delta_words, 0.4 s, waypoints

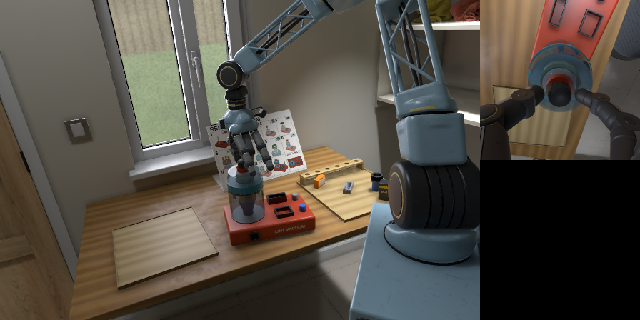R -36 428 984, -1 100 0, 45 0 -89, 42, tips 0 -34 176, 30 125 157, 0 31 178, -30 124 157. Base. Camera 699, -4 40 92, 99 10 0

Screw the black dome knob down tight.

R right 0 cw 1 close 21t500512500i500499500m500488500r500500500 B500500500
